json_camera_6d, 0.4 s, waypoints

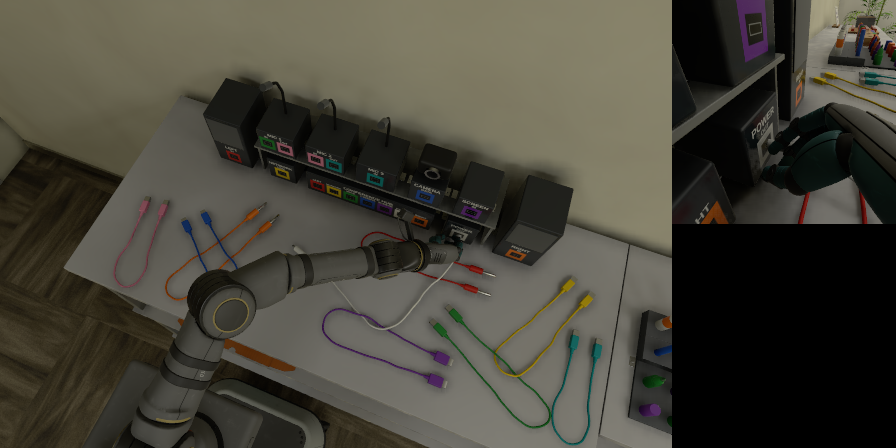R 242 34 1047, 27 -30 92, 93 33 -17, 6, tips 13 28 104, 21 53 105, 5 42 101. Base. Camera 1000, -1 -42 -91
{"arm": {"position": [0.242, 0.034, 1.047], "rotation": [0.254, -0.895, -0.367, 0.928, 0.332, -0.168], "gripper": 0.006, "thumb": [0.013, 0.028, 0.104], "index": [0.021, 0.053, 0.105], "middle": [0.005, 0.042, 0.101]}, "base": [0.000, 0.000, 0.000]}

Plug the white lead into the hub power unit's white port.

{"arm": {"position": [0.245, 0.035, 1.048], "rotation": [0.254, -0.895, -0.367, 0.928, 0.332, -0.168], "gripper": 0.024, "thumb": [0.013, 0.024, 0.104], "index": [0.021, 0.054, 0.106], "middle": [0.006, 0.068, 0.106]}, "base": [0.000, 0.000, 0.000]}
